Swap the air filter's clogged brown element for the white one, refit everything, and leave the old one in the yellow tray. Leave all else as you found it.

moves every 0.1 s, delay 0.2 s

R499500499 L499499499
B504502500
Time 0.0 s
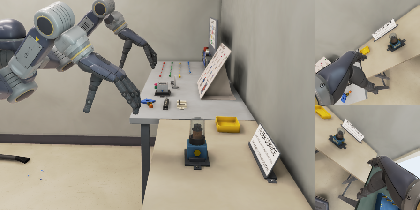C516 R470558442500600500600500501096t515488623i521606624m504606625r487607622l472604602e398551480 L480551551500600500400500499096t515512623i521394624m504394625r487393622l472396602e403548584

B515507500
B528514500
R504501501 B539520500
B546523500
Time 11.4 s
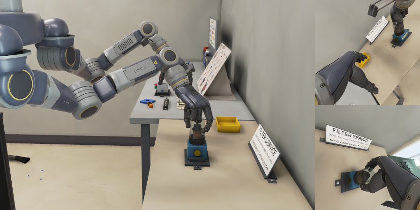C516 R531593503501600500569499428046t515515625i524577626m506576626r490540566l479539560e445563486 L515573573500600500409500542096t515512623i521394624m504394625r487393622l472396602e429564596

R498499499500471500500t503530492i498486497m500484495r500500497l500500497
R499499499500458500500t504540486i498479495m500480493
R499499499500451500500t503534489i499481495m500483494r500500497l501500497
R499499499500449500500t502528492i499485496m500485495r500500497e488514497
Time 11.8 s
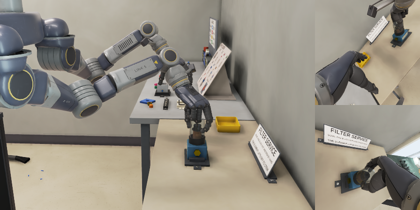C516 R531593503500600500584500446042t516518624i523576626m506574625r490540564l479539558e438569486 L515573573500600500409500542096t515512623i521394624m504394625r487393622l472396602e429564596

R499499499500449500500t501522495i499488498m500488497l501501498
R498498500500450500500t500515497i499491499m500492498r500500497l500500498
R498498499500450500500t499510498i499494499m500494498l500500498
R498499499500449500500t499506499i499495499m500495499r499500497l500500498
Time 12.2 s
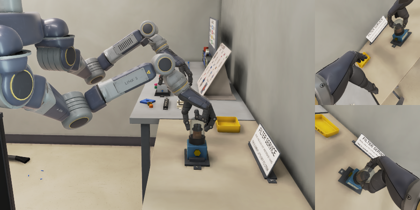C516 R531593503500600500596501527042t516518624i524577626m506575625r491540560l479540555e437574484 L515573573500600500409500542096t515512623i521394624m504394625r487393622l472396602e430564596

R498499499501449500500i499494499l500501498e532489491
R497498499501449500500t500511498i499491499m500492498r500501499
R497498499500448500500t501520496i499487498m500488497r500502499l500501499
R497499499500448500500t502526494i499484497m500485496l500501499e543478482
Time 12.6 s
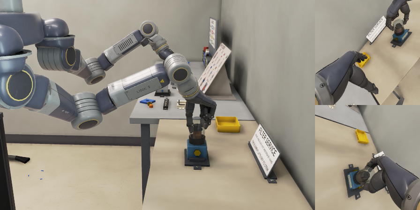C516 R531593503500600500552500585043t515518624i523577625m506576625r490540558l479540552e449571480 L515573573500600500409500541096t515512623i521394624m504394625r487393622l472396602e429564596

R497498498500450501500i499485497m500486496
R497498498500451501500t503524494r500501499
R497498498500459501500t501511498i499494499m500494498
R497498497500471501500t501500500i500501500m500501500r500499500
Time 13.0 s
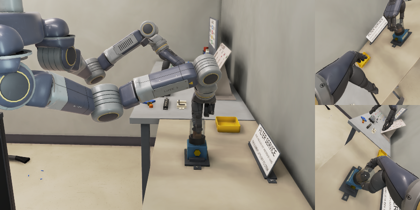C516 R531593503500600500489500599042t514518624i524576625m506574625r490542557l478541551e467561471 L515574573500600500409500541096t515512623i521394624m504394625r487393622l472396602e429564596

R496498497499484500500t500499500i500502500m500502500r500499501
R497499497499494500500t500497500i500503500m500503500
Rt500496500i500504500m500503500
Rt500495500i500505500m500506500r500500502l501498502
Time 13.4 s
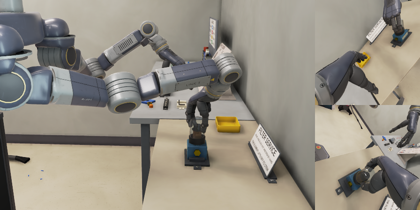C516 R531593503500600500454500589047t514516624i524578625m506577626r490541557l478541551e474555466 L515573573500600500409500542096t515512623i521394624m504394625r487393622l472396602e429564596

Rt500497500i500503500r500500504l501497503
Rt501499500i500501500m500502500r500499503l500499505
R498499499500506500500l500500504
R498499499500514500500r500500502l500499503
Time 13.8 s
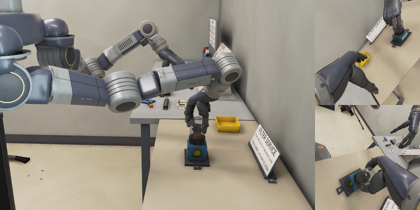C516 R531593503500600500454500589056t514511624i524582625m506583626r490541560l479539554e474554466 L515573573500600500409500542096t515512623i521394624m504394625r487393622l472396602e429564596

R498499499500527500500r500500502l500500502e478518518
R498499499500540500500r500500502l500500502
R498500499500547500500r500500502
R499500499500549500500r500500502l501500501e461522521
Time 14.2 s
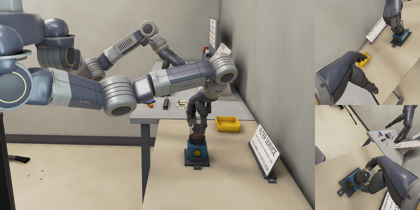C516 R531593503499600500491500600056t515511624i524582625m506582626r490540563l478539558e464562473 L515573573500600500409500542096t515512623i521394624m504394625r487393622l472396602e429564596

R499499498500550500500r500500502
R499499498500550500500r500500502
R499499499500550500500e464512512
R499499500500550500500
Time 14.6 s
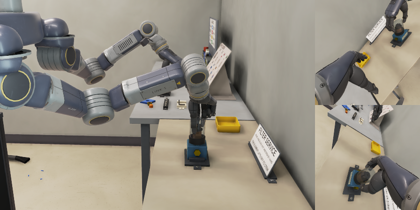C516 R531593503499600500554500584056t515511624i524582625m506582626r491540565l479539559e447572481 L515573573500600500409500542096t515512623i521394624m504394625r487393622l472396602e429564596

R499499500499550500500
R499499500499550500500
R499499500499550500500
R499499499500550500500t500501500i500499500m500499500
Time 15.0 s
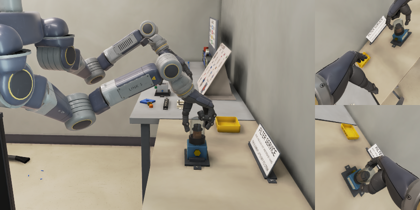C516 R530593503499600501597500525056t515511624i524582625m506582626r491540566l479539559e436574484 L515573573500600500409500542096t515512623i521394624m504394625r487393622l472396602e429564596

R500499499500550500500t500505500i500495500m500495500
R500500499500551500500m500495500e521473506
R500499499499543500500t500505500i500495500m500495500
R499498499499530499500t500504500i500495500m500496500
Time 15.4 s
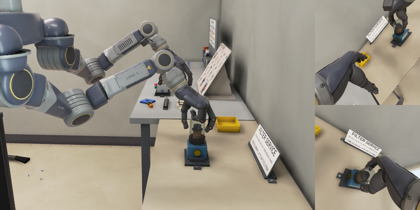C516 R530593503500600500588501452050t515514624i524579625m506579626r491540566l479539559e440567487 L515573573500600500409500542096t515512623i521394624m504394625r487393622l472396602e429564596

R499498498500512499500t500499500i500499500m500499500
R499499498501494500500t502519497i499492499m500492498r500500499l500500499
R498499499501475501500t504536490i498484497m500484495r500500497l500500498
R498499499500460500500t505544484i498479495m500480493l501500497
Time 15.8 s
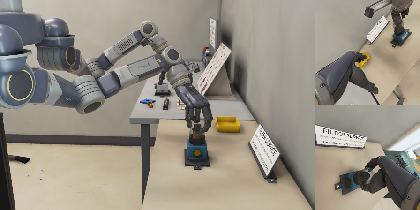C516 R531593503501600500567499426046t514515624i524576626m506576626r491540566l479539559e444563487 L515573573500600500409500542096t515512623i521394624m504394625r487393622l472396602e429564596

R499499499500452499500t504538487i498481495m500482493r500500497e478521498
R499499499500450500500t503534489i499481496m499482494r499500497l501501497
R499499499500449500500t502527493i499484497m499485496
R499499499500449499500t500520496i499488498m500489497r500500497l500500498
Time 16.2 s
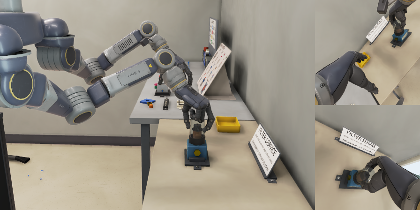C516 R531593503500600500599500486041t516519624i524576625m506575625r490540562l480539556e435572486 L515573573500600500409500542096t515512623i521394624m504394625r487393622l472396602e429564596

R498499499500449499500t500514497i499491498m501492498l500500498
R498499500500449500500t500511498i499493499m501494498r500501497l500500498e525493495
R498499500500449500500t500508499i500494499m500495499l500501498
R498499500500449500500t500509498i500493499m500493498
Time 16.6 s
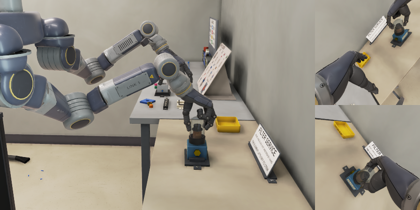C516 R531593503500600500582500557043t515518624i524577625m506576625r490540559l479540553e441572484 L515574573500600500409500542096t515512623i521394624m504394625r487393622l472396602e429564596

R498499499500449500500t501516497i499490499m500490498r500501499e541483485
R497499499500449501500t502523495i499487498m500487497l500501500
R497498499500450501500t502527493i499485497m500485496r500501499
R497499498500451500500r499501499l500501499
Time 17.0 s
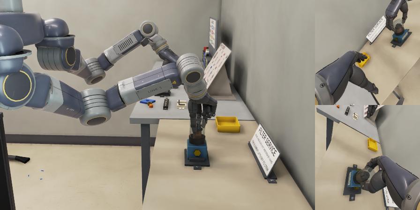C516 R531593503500600500529500596043t515518624i524576625m506575626r490541557l479541552e457566477 L515573573500600500409500541096t515512623i521394624m504394625r487393622l472396602e429564596

R497499498501457500500t501514498i499493499m500493498
R497498497500469501500t501500500i499501500m500501500r500499500l500499500
Rt500499500i500502500m500502500
R497499498500504500500t500497500i500503500m500502500e497500504
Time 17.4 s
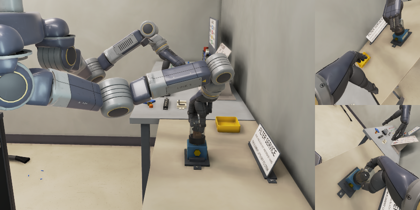C516 R531593503500600501464499593043t514518624i524576625m506575626r490542556l478542551e472556467 L515573573500600500409500541096t515512623i521394624m504394625r487393622l472396602e429564596

R497499498500522500500t500496500i500503500m500503500e481514516
R498500499499538500500t501495500i500504500m500506500r500500502l501500502
R498500499499546500500r500500504l501499503
R499500499500549500500m500502499r500499503e461522522
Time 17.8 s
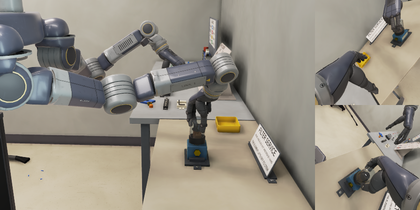C516 R531592503500600500479500598051t514514624i524580625m506579626r490541557l478541551e465561473 L515573573500600500409500542096t515512623i521394624m504394625r487393622l472396602e429564596

R499499498500550500500r500499506l500499505
R499499498500550500500
R499499499500550500500r500500504l500500504e463512514
R499499499500550500500
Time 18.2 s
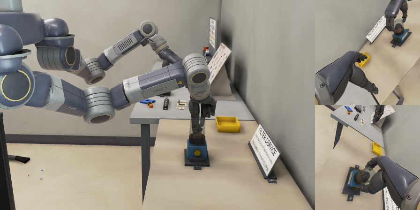C516 R531593503500600500550500587056t515511624i524582625m506582625r490540563l478539556e448571481 L515573573500600500409500542096t515512623i521394624m504394625r487393622l472396602e429564596

R499499499500550500500r500500501
R499500499499550500500
R499500500499550500500
R499499500500551500500
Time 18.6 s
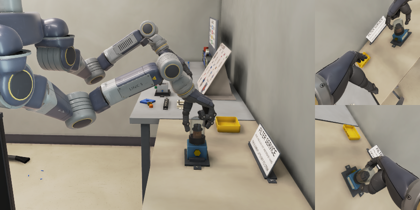C516 R530593503500600501598500520056t515511624i524582625m506582625r490540565l478539559e436573485 L515573573500600500409500542096t515512623i521394624m504394625r487393622l472396602e429564596

R499499500500551500500t500505500i500495500m500495500
R500499499500550500500e520474506
R500499499500545500500t500505500i500495500m500495500
R500498499500533500500t500504500i500495500m500496500
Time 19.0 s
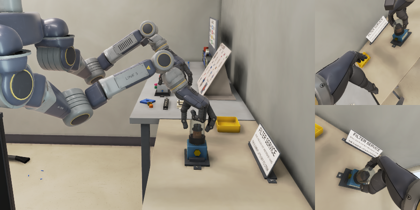C516 R530593503500600500585500447049t515514624i524579625m506579625r490540566l478539559e439567487 L515573573500600500409500542096t515512623i521394624m504394625r487393622l472396602e430564596

R499498498500516500500t500504500i500499500m500496500
R498499498500497500500t501507499i499497499m500498499
R498499499500479500500t503525495i498489498m500490497r500501498l501500498
R499499499500463500500t504540487i498480495m500482494r500500497
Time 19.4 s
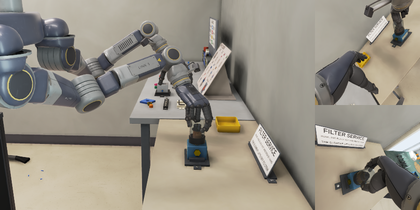C516 R531593503500600500566500425046t514516624i524577626m506576625r490540566l478539559e444562487 L515574573500600500409500542096t515512623i521394624m504394625r487393622l472396602e429564596

R499499499500453500500t504542484i498478494m500480493r500500497l501500497e477522498
R499499499501450499500t503540485i498477494r500500497
R499499499500449499500t502536488i498479495m499482494r500500497l500500498
R499499499500449499500t502530491i499482497m499485496r500500497l500500498
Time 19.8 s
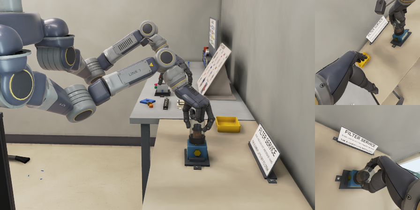C516 R530593503499600500596501473041t516519624i524576625m506575625r490540562l479539556e435571487 L515573573500600500409500542096t515512623i521394624m504394625r487393622l472396602e429564596

R499499499500449500500t501523494i499486498m500488497r500500497l500501498e514498497
R498499499500449500500t500516497i499490499m500492499l500501498
R498499499500449499500t500511498i499492499m500494499r500501498l500501498
R498499499500449499500t500508499i499493499m500495499l500501498e536487489
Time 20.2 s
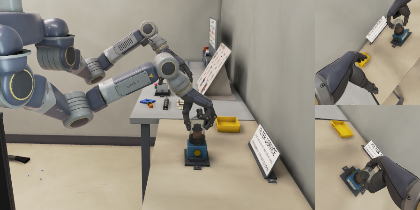C516 R531593503499600500589501546042t515519624i524577626m506576625r491540559l479540554e440571485 L515574573500600500409500542096t515512623i521394624m504394625r487393622l472396602e429565596

R498499499500449500500t500507499i500494499
R498499499500449501500t500511498i499491498m500493498r499501499
R498499499500450501500t501519496i499488498m500490497r499502499
R497499499500450500500t502527493i499485497m500487496e542474476
